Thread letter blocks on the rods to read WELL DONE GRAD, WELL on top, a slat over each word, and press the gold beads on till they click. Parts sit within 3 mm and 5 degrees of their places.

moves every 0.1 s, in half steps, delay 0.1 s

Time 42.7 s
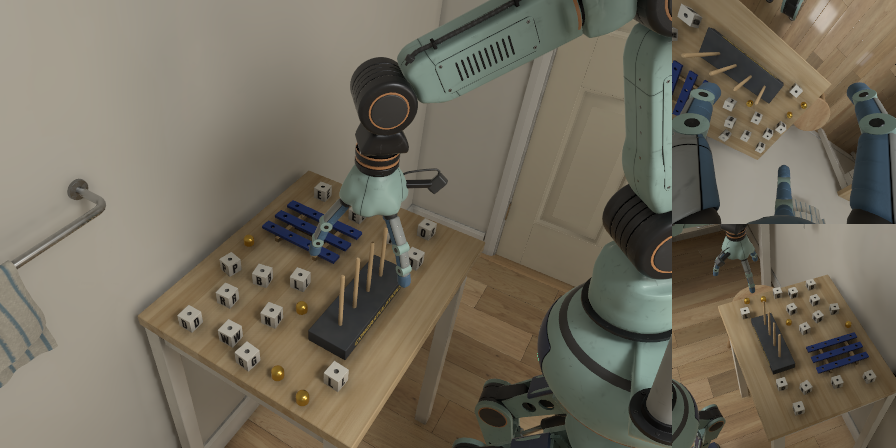C540 R515641405500600500458500409142t500418647i571541647m429541647e595545415

hold
B502503500
B508509500
B515517500
B521525500
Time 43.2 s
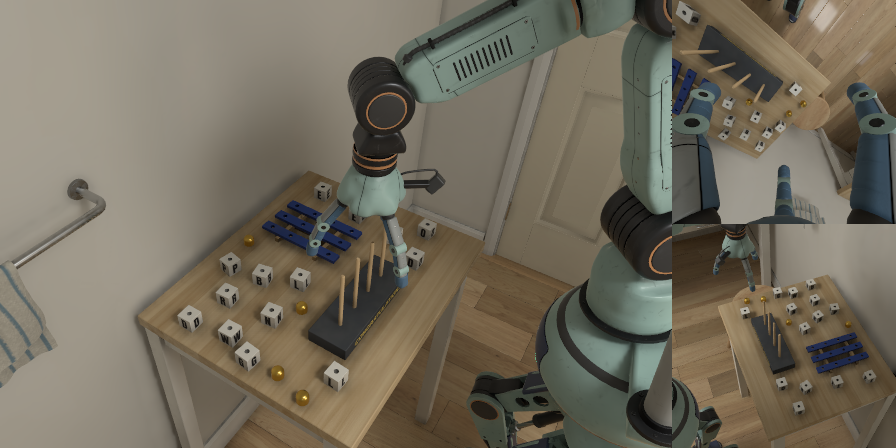C540 R513641404500600500458500409142t500418647i571541647m429541647e593545414

B524529500
B524528500
B520524500
B515517500
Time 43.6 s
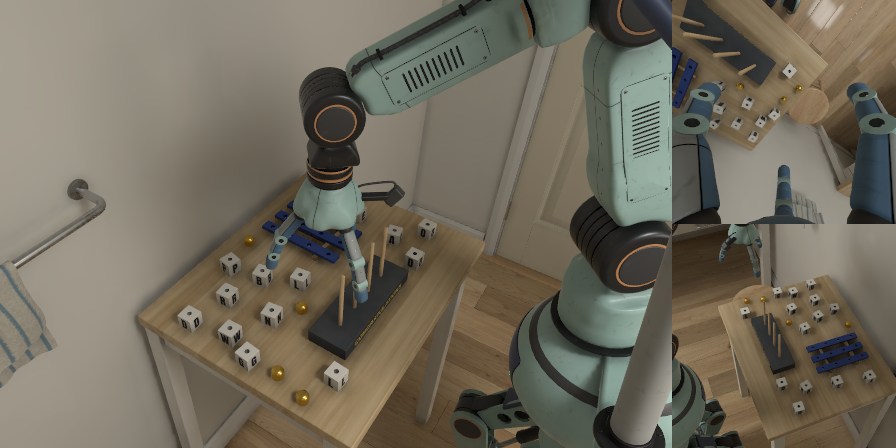C540 R498642397501600500458500409142t500418647i571541647m429541647e579545408

B507508500
hold
hold
hold
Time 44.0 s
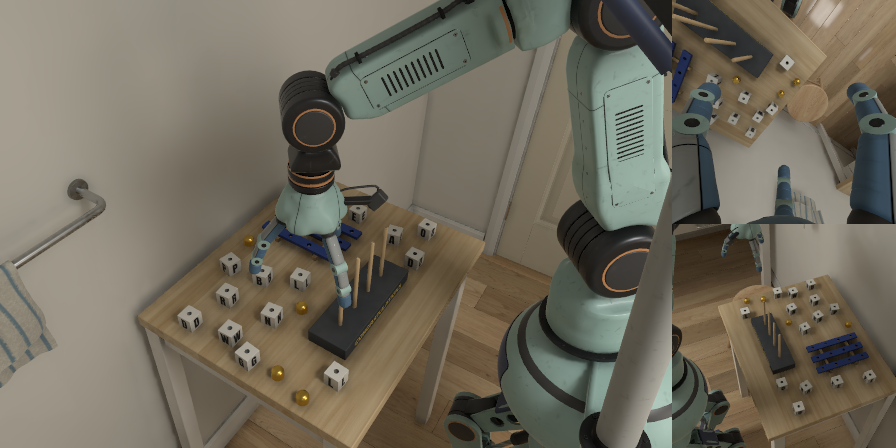C540 R494641395501600500458500409142t500418647i571541647m429541647e573545405

hold
hold
hold
hold
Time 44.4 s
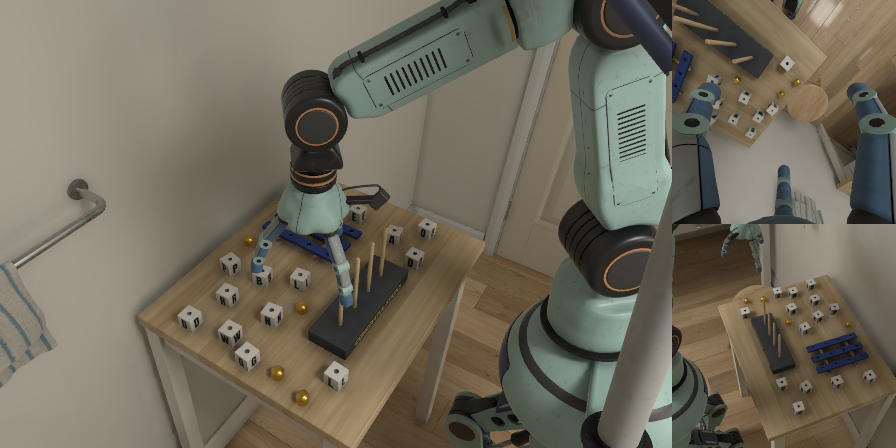C540 R494641395500600500458500409142t500418647i571541647m429541647e574545406

hold
R500498500
R500498500e504510501
Re509520501
Re510528503
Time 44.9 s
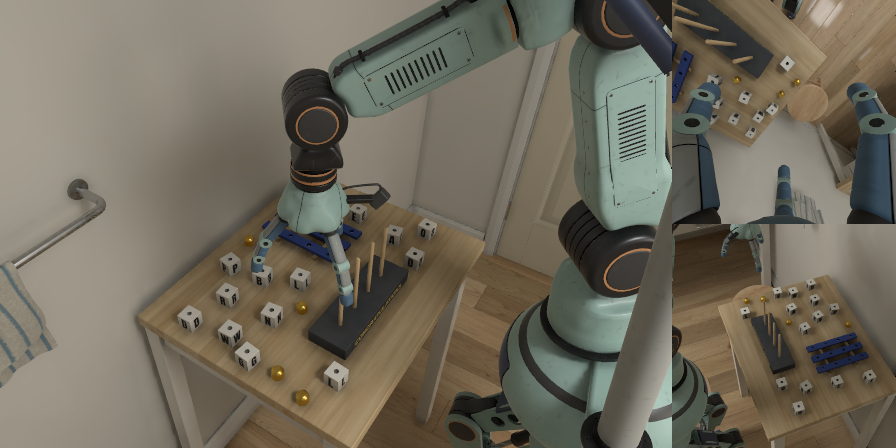C540 R494641395500600500458500409142t500418647i571541647m429541647e574546406

Re512530501
Re512532501
Re512534501
Re510536503
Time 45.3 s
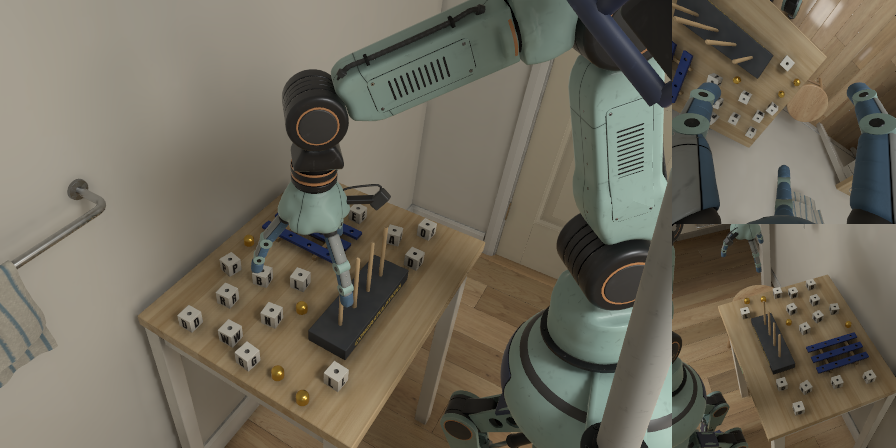C540 R494641395500600500458500409142t500418647i571541647m429541647e576552406

Re510538503
R500498500e509538501
Re508536503
Re506536502
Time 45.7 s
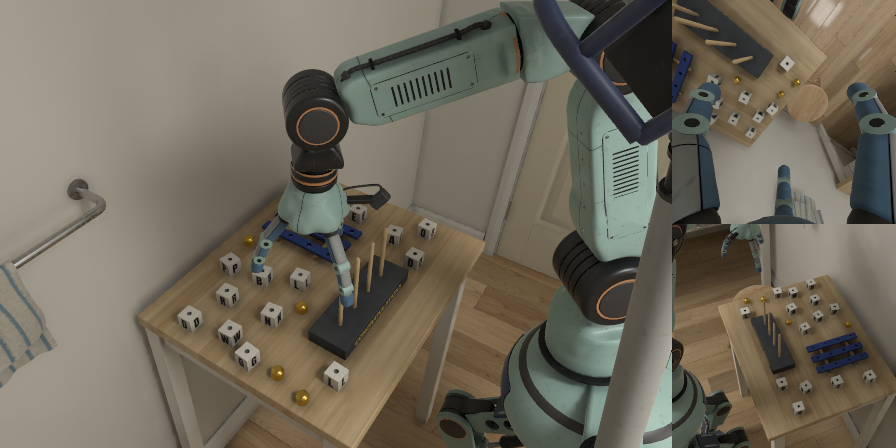C540 R494641395500600500458500409142t500418647i571541647m429541647e579560406

R500502500e505536504
Re503532502
Re503526502
Re502520501
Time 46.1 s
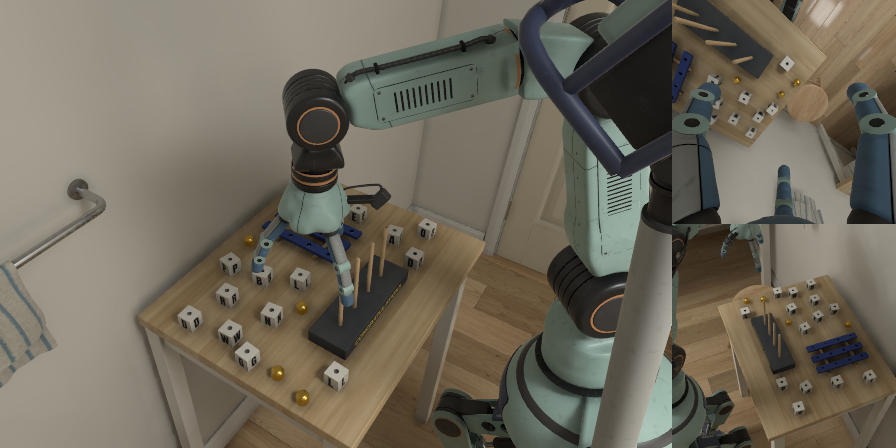C540 R495641395500600500458500409142t500418647i571541647m429541647e580568407

R500502500
hold
hold
hold
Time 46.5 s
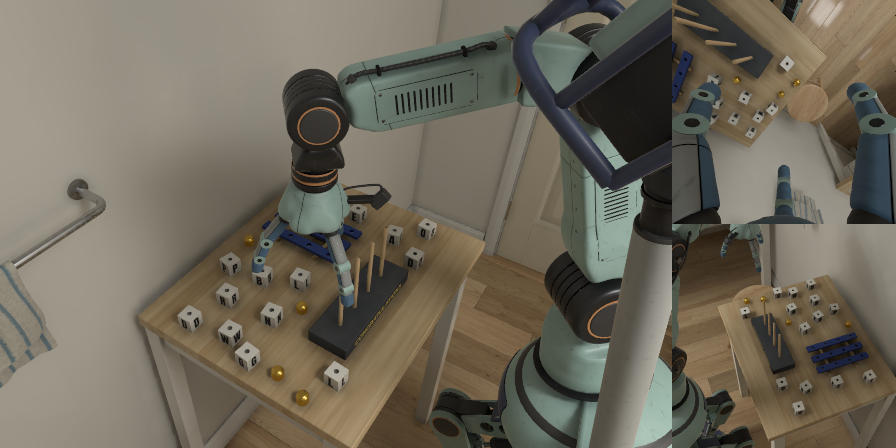C540 R495641395500600500458500409142t500418647i571541647m429541647e580570407

hold
R496510502500508500500t500505500i495497500m505497500
R490518503500516500500t500512500i490494500m510494500
R488526503500522500500i490494500m510494500
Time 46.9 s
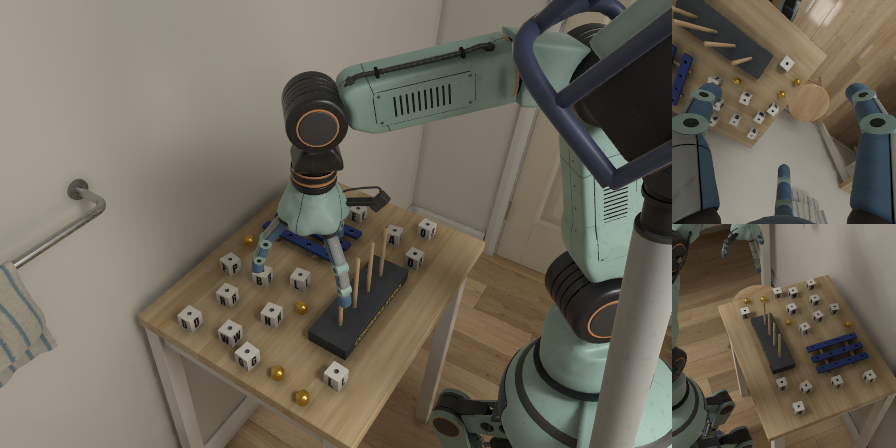C540 R494643395500600500455500411141t500421647i568539647m432539647e580570407

R485530504500526500500t500509499i491495499m509495499
R482532504500528500500t500506500i491495500m509495500
R482534504500530500500t500506500i490495500m510495500
R482536504500530500500t500506500i490494500m510494500
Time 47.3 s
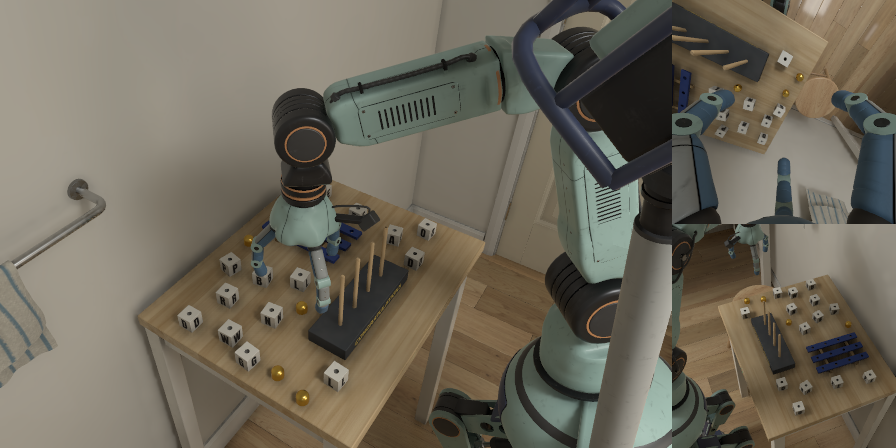C540 R491649396501600500438500421113t500433647i555532647m445532647e576571407

R482534504499530502500t500507500i490494500m510494500
R482534504499530502500t500508500i490494500m510494500
R482534504500530500500t500508500i490494500m510494500
R482534504500530500500t500508500i490494500m510494500
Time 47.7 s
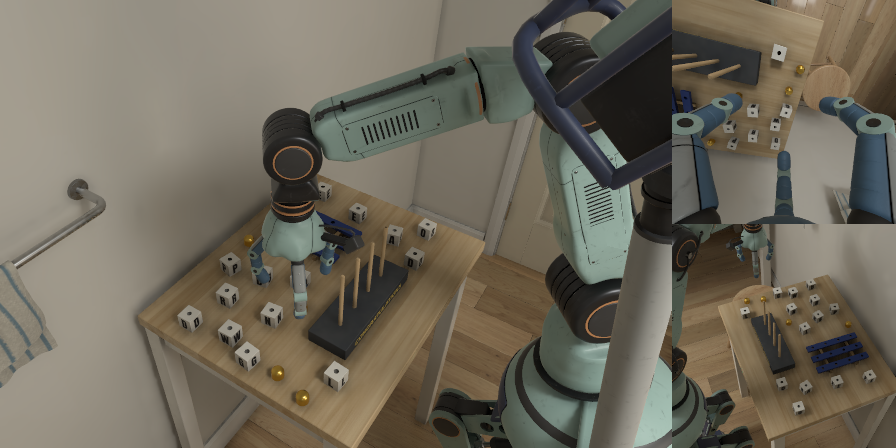C540 R487656397500600500422500437089t500442647i543525647m457525647e571573407

R482534504500530500500t500508500i490494500m510494500
R484534505500530500500t500509500i490494500m510494500
R484534505502530501500t500511500i495497500m505497500
R482534504502530501500t500512500i495498500m505498500
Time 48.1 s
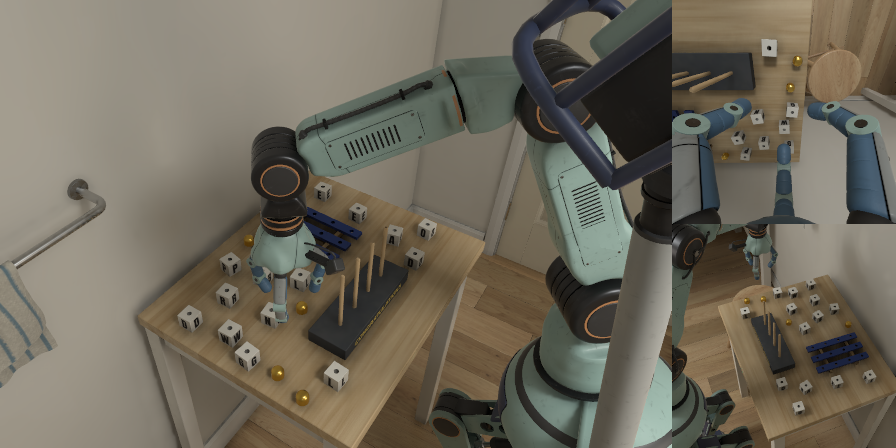C540 R483664398501600500410501457064t500453647i532518647m468518647e566575406

R482534504500530500500t500512500
R482534504499530502500t500504499i492495498m508495498
R482534504499530502500t500515495i478487491m522487491
R484534505500530500500t500502500i501500500m499500500
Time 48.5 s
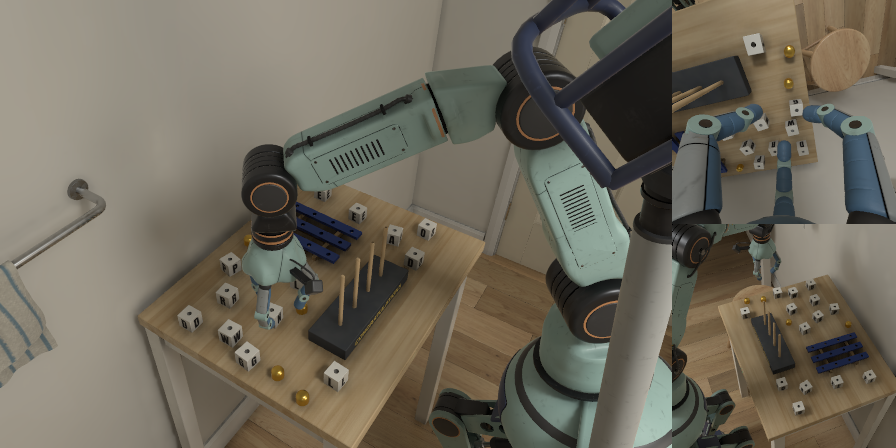C540 R479671399500600500402500478047t500465646i526515646m474515646e561578406

R482534504500532500500
R482534504500530500500
R482534504500530500500
R484534505500530500500
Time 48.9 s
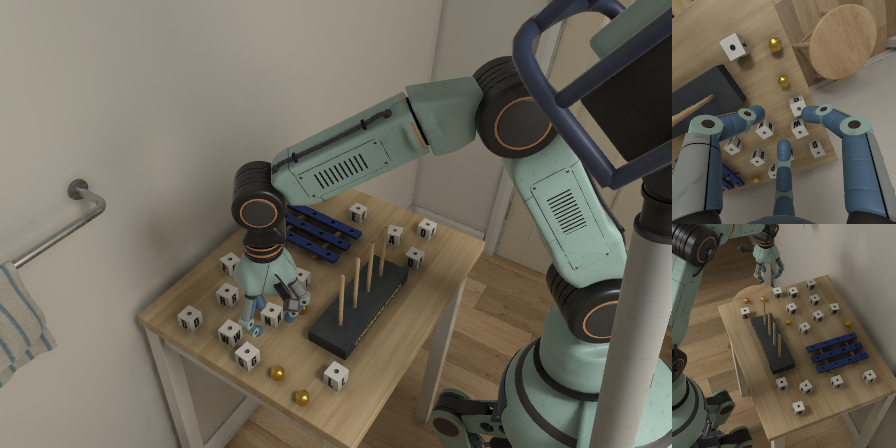C540 R475679400501600500400501501048t500467646i527516646m473516646e555581406

R484534505502530501500
R482534504500530503500
R482534504499530502500
R482534504500530500500
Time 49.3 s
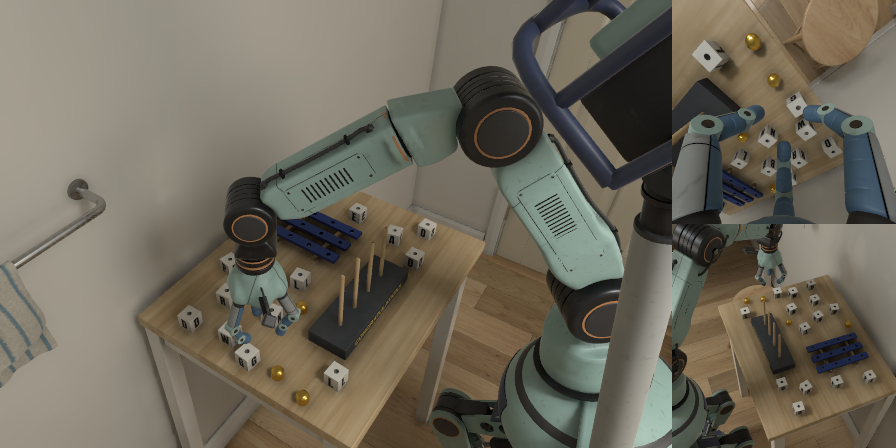C540 R472686401500600500403500524050t500467647i528516647m472516647e550585406

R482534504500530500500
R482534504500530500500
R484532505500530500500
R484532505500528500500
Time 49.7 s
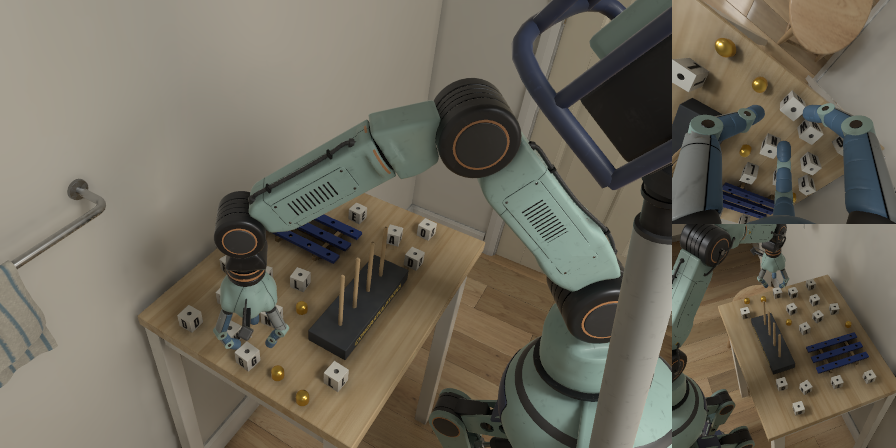C540 R468693402501600500411501545050t500467647i528516647m472516647e545589406

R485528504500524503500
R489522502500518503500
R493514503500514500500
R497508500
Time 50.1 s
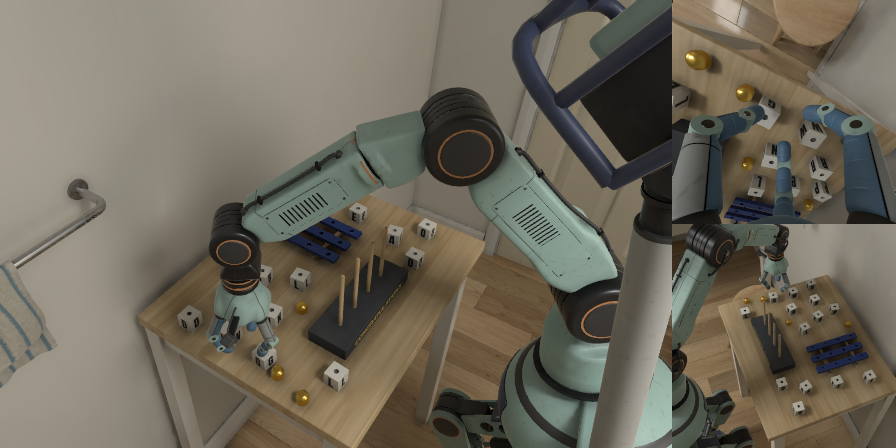C540 R465699403500600500420500559050t500467647i528516647m472516647e541592406

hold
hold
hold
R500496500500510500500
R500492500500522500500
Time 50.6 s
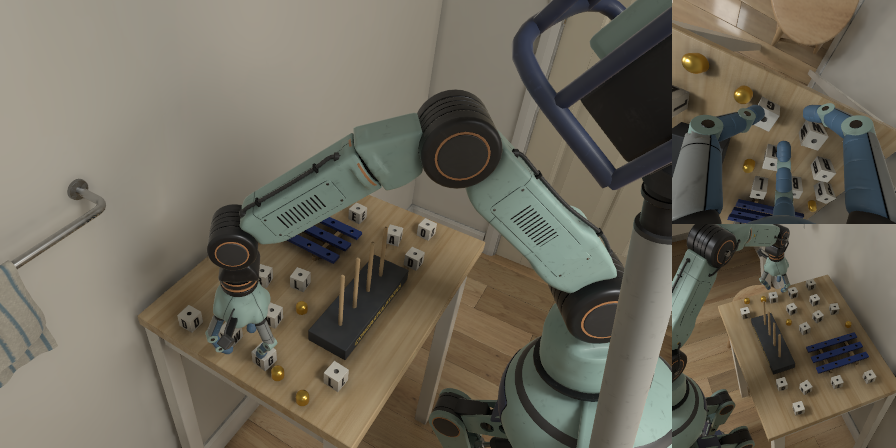C540 R465700403500600500421500561050t500467647i528516647m472516647e540593406

R502488501500532500500
R502488501500536500500
R504488501500536500500
R504488501500538500500
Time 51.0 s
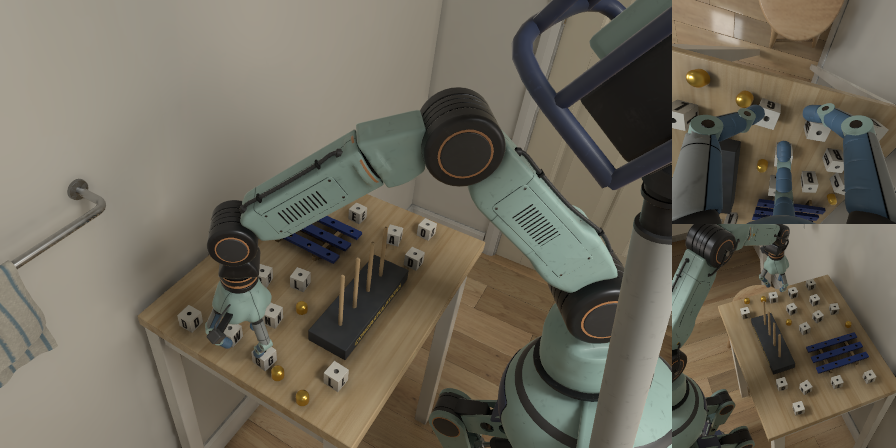C540 R465697403500600500435500576050t500467647i528516647m472516647e541592407

R507490500500538500500
R510492503500538500500
R513496502500536500500
R513500502500536500500
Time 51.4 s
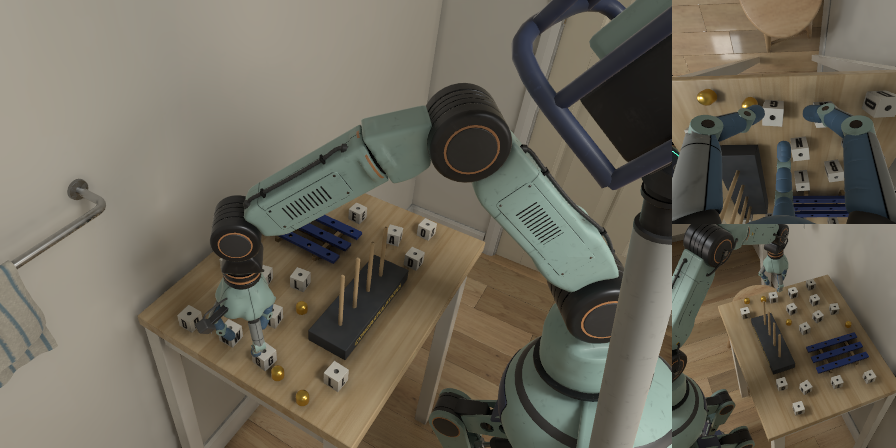C540 R467695403500600500460500591050t500467647i528516647m472516647e543591407

R512504501500538500500
R509506501500538500500
R509510501500536500500
R507512500500536500500
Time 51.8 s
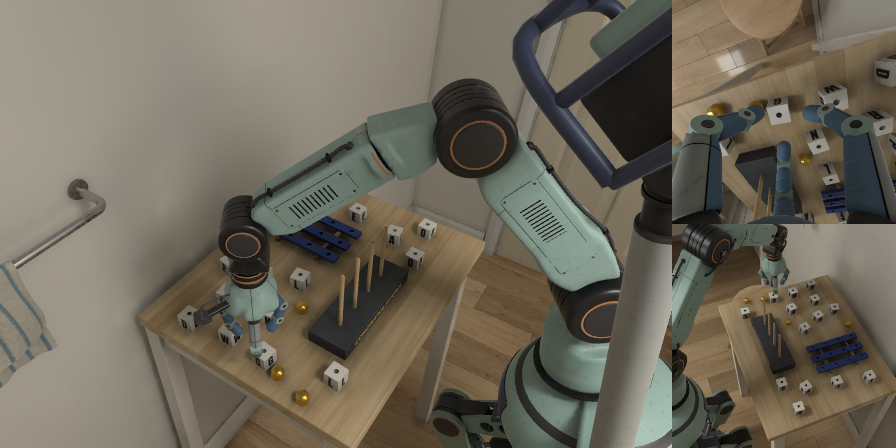C540 R469696403500600500486500599050t500467647i528516647m472516647e544589407

R506512502500538500500
R504512501500538500500
R504512501500536500500
R504512501500536500500
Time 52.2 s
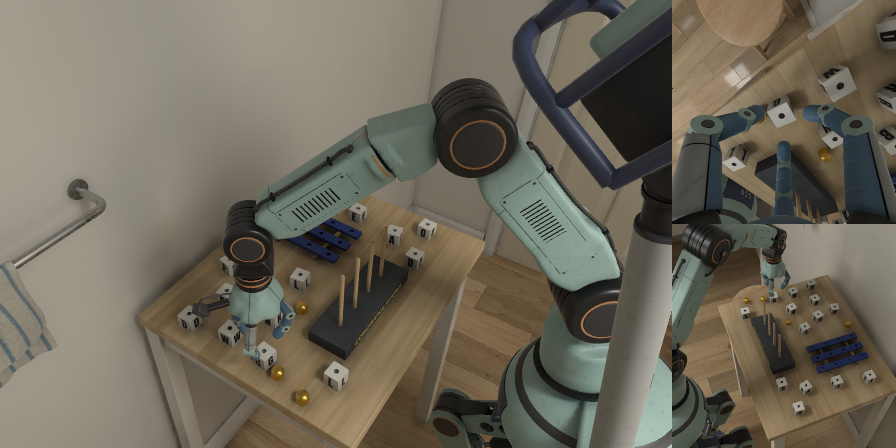C540 R470698404500600500514500599050t500467647i528516647m472516647e544589407

R504512501500538500500
R503512500500538500500
R502514501500538500500
R502514501500536500500
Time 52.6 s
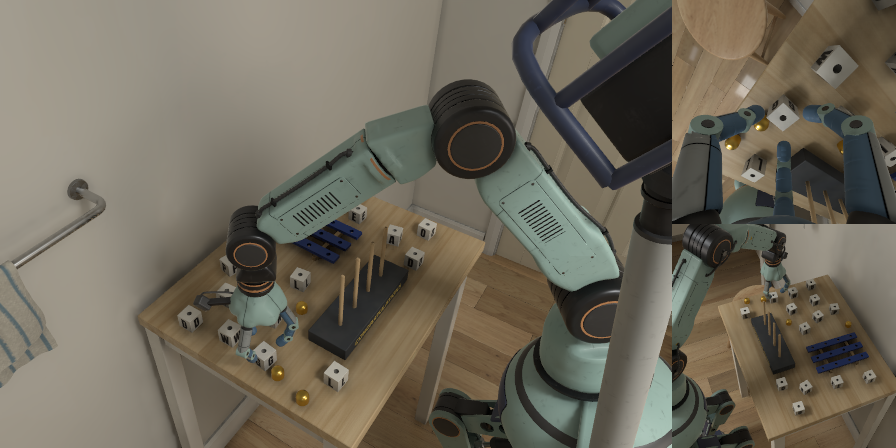C540 R471701404500600500542500591050t500467647i528516647m472516647e544590407

R503512500500530500500
R503508500500524500500
R500504500500514500500
hold
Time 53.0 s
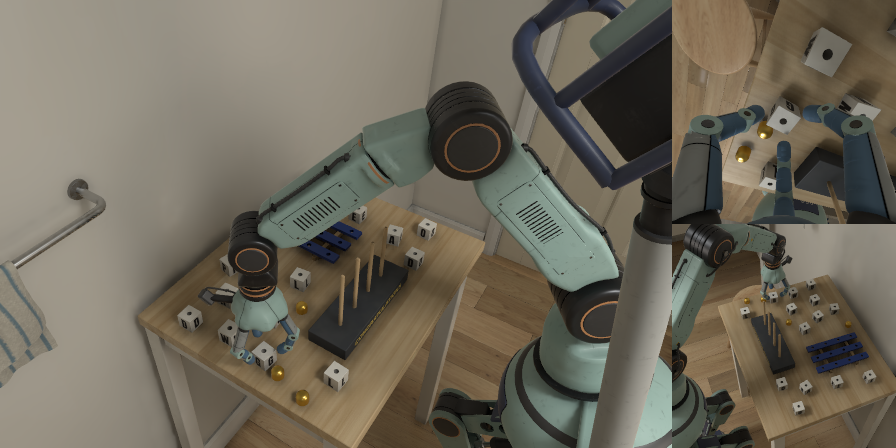C540 R472703404500600500561500579050t500467647i528516647m472516647e543591407

hold
hold
R504506498500498500500
R505512496
R502516497
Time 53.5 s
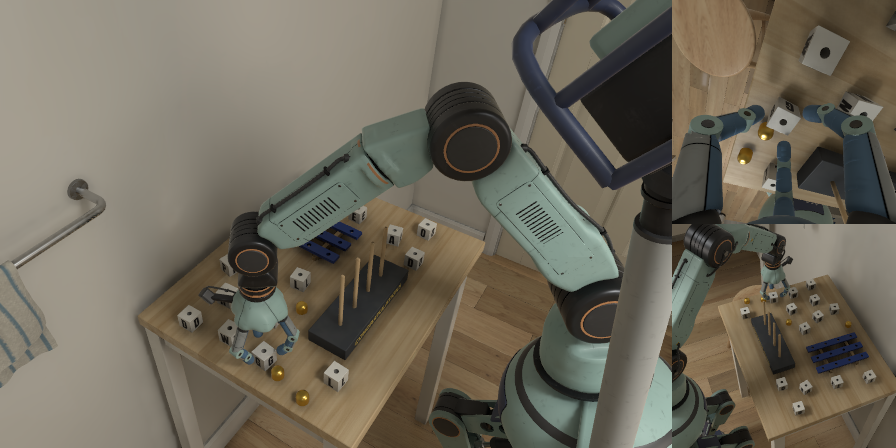C540 R472704404500600500563500578050t500467647i528516647m472516647e543591407

R501518498t500505500i496498500m504498500
R500514500t500503499i496498499m504498499
R500510500t500504500i497498500m503498500
Rt500503499i497498499m503498499
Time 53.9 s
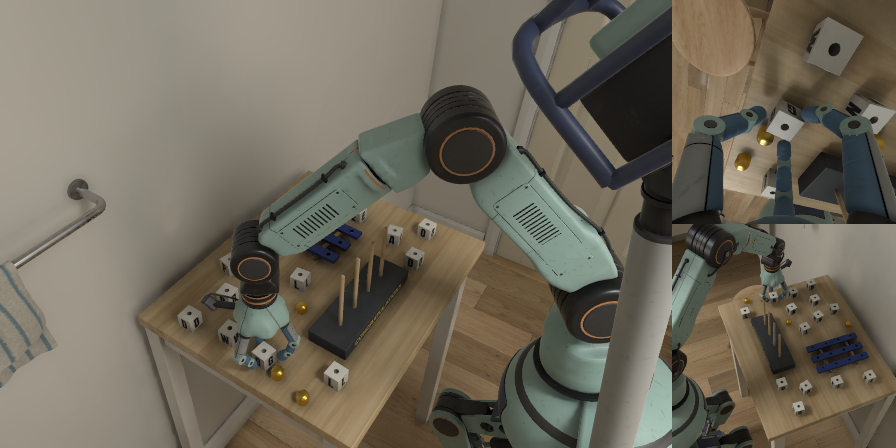C540 R472707403500600500562500578044t500470646i526515646m474515646e541592407

Rt500501501i499500501m500500501
Rt500502499i496498499m504498499
Rt500503501i497498501m503498501
Rt500504500i496498500m504498500
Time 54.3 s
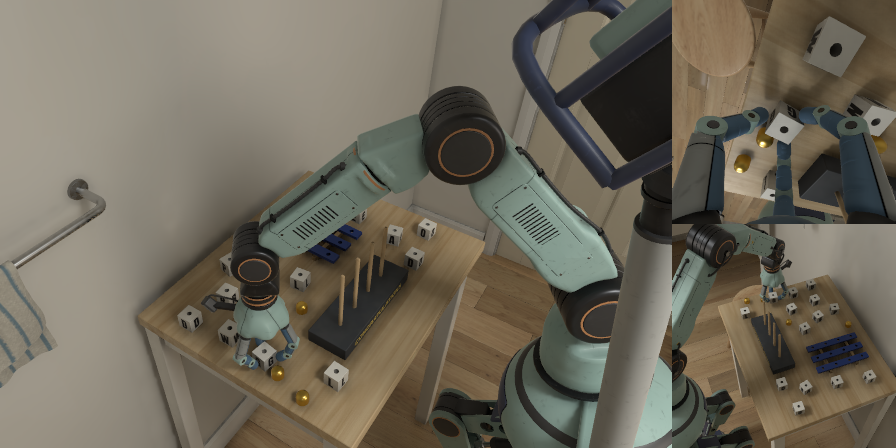C540 R472708403500600500562500578040t500472646i524514646m476514646e541592407

Ri501501500m499501500
Rt500501500i498499499m502499499
Rt500502499i495497498m505497498
hold
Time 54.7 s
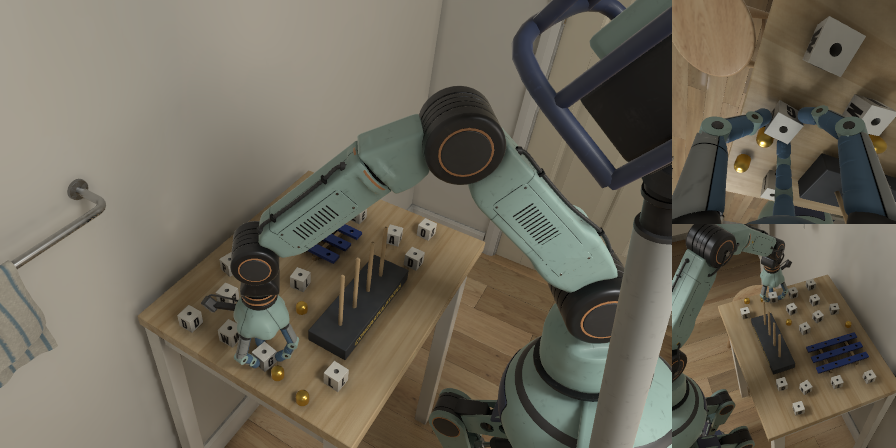C540 R472708403500600500562500578036t500475646i523513647m477513647e541592407

hold
R500488500
R502474501500496500500i495499499m505499499
R502462501500484500500
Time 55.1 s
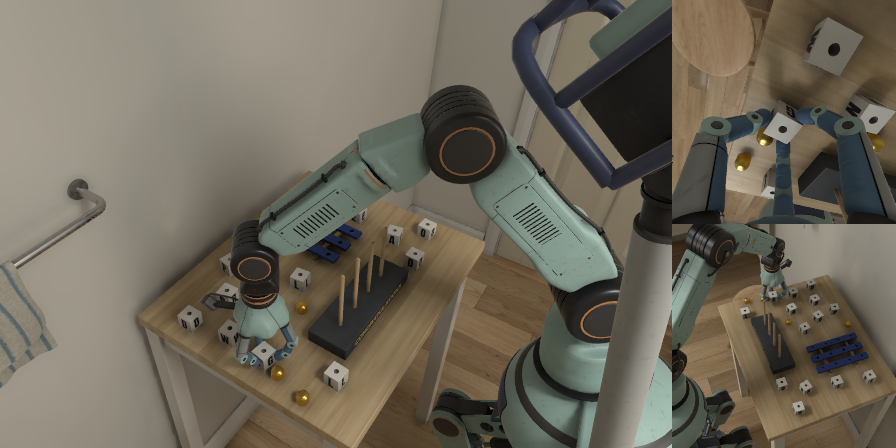C540 R472707403500600500562500578034t500476646i522512646m478512646e542592407

R504458501500472500500
R508456503500466500500
R513454507500464500500
R514456508500464500500
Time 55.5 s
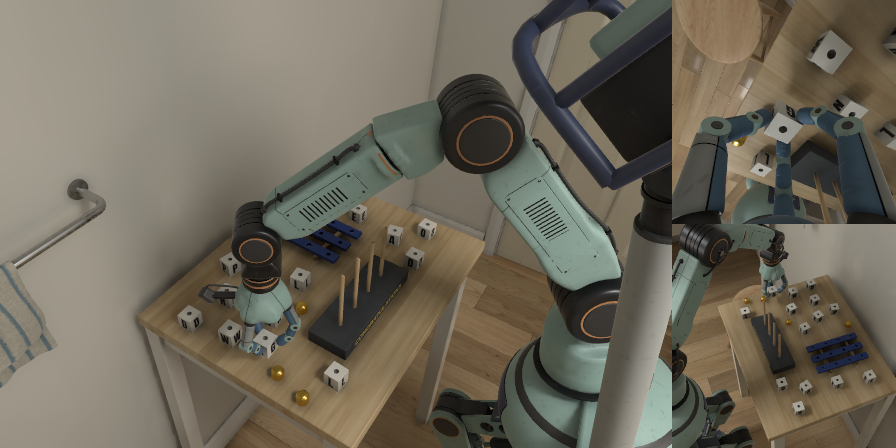C540 R474697404500600500544500590034t500476646i522512647m478512647e546588407

R517456507500464500500i495498498
R517456507500464500500
R517458510500464500500
R519458511501464498500m505498498
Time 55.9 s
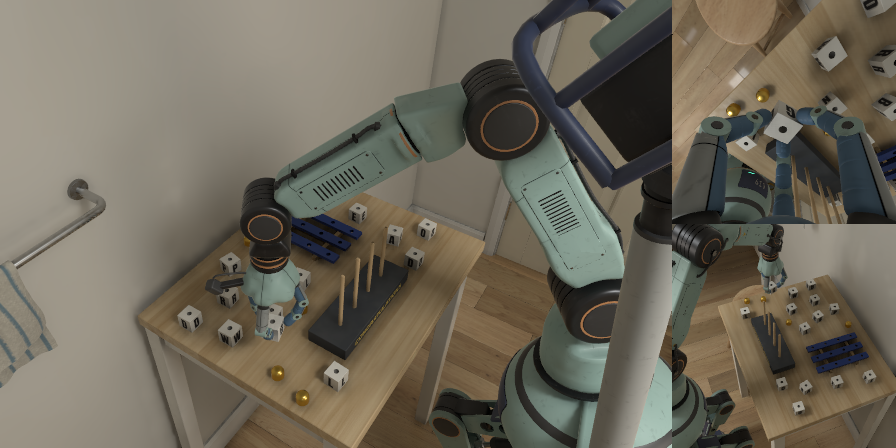C540 R477689405500600500522500598034t500476646i522512646m478512647e553583408

R520458510501464498500
R520458510500464500500
R522460511498464499500
R523462512498464499500
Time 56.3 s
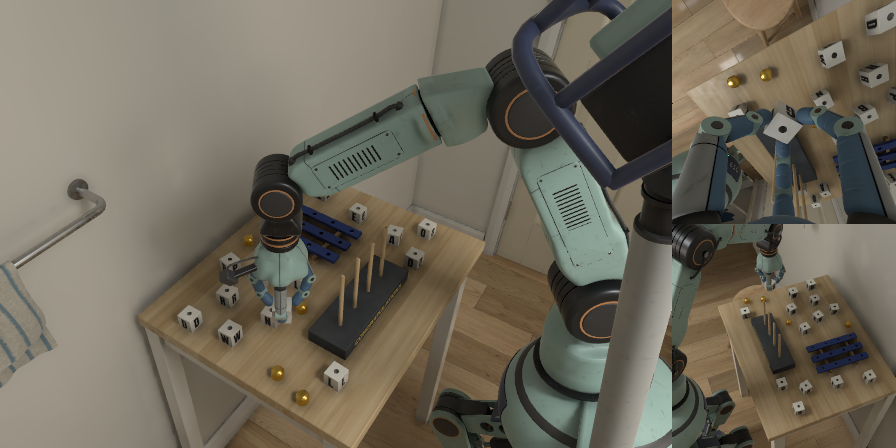C540 R482679408499600500491500600034t500476646i522512646m478512646e560579408

R523462512500464500500
R526464512501466498500
R529466514501464498500
R533468516500464500500
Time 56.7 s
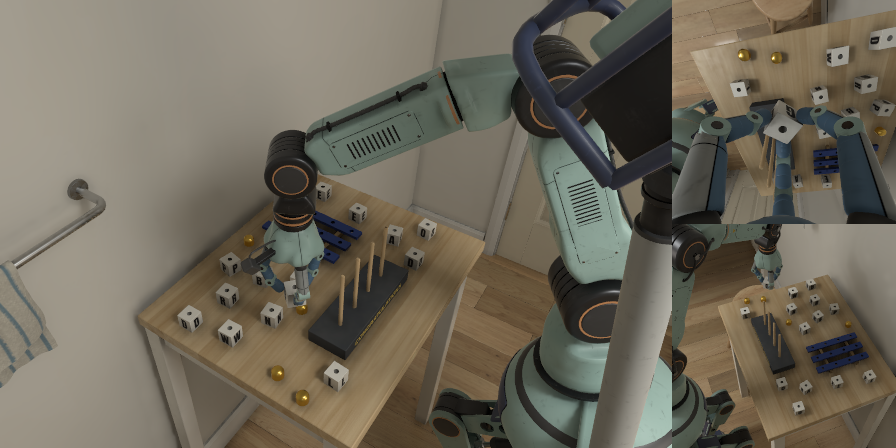C540 R486671410500600500469500595034t500476646i522512646m478512646e567575409

R534472517500464500500
R537476517501464498500
R537482517501464498500
R538486520500464500500
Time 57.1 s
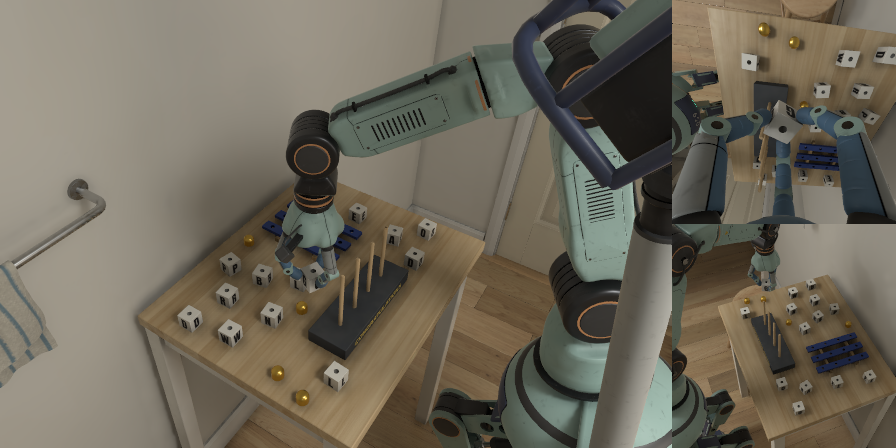C540 R494665414500600500444500583034t500476646i522512646m478512646e575572409

R539490521500464500500
R540496519501466498500
R539502518501468498500
R529502514500474500500
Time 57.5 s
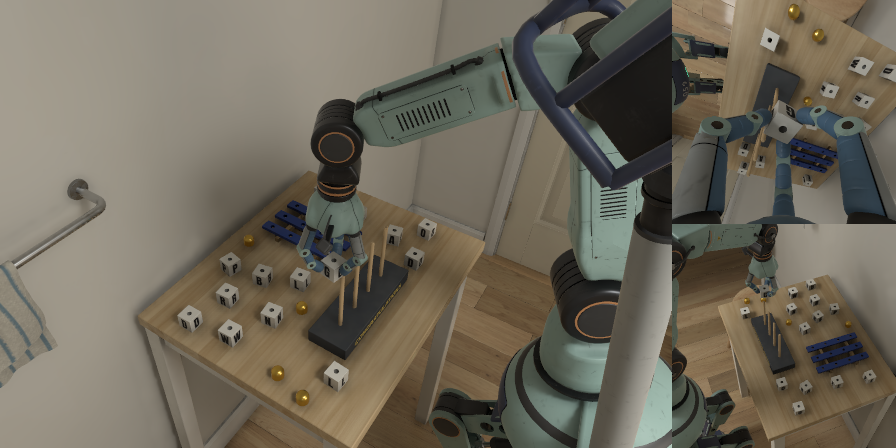C540 R503663419500600500422500562034t500476646i522512646m478512646e583569409

R519502508500484500500
R509502504
hold
hold
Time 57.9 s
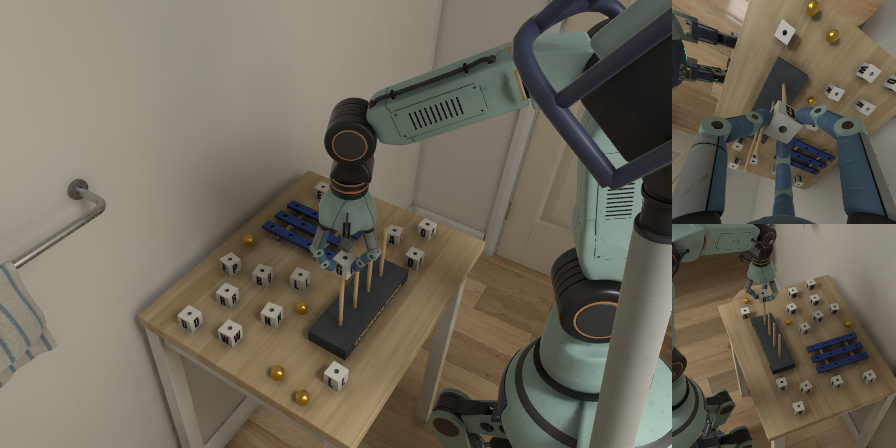C540 R507664420500600500416500554034t500476646i522512646m478512646e587568409

R497508500500498497500
R496516499500496497500
R496522499
R497528500500498500500
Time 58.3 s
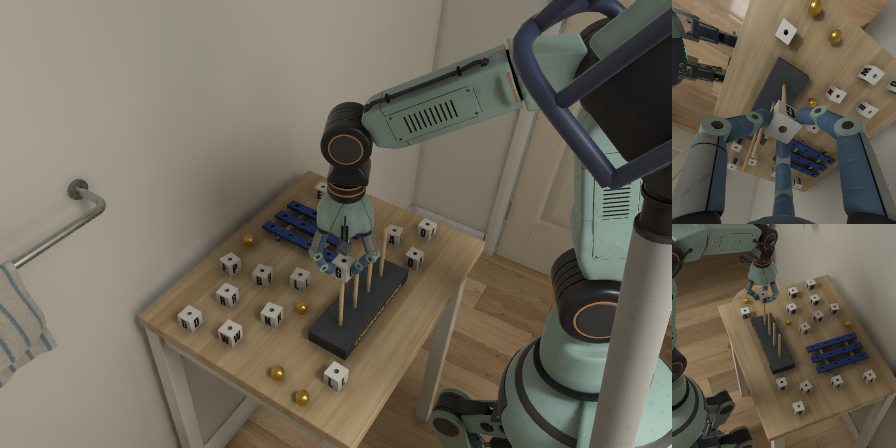C540 R506666420501600500415501553034t500476646i522512646m478512646e585569409

R500544500
R500562500
R499584502
R500598500
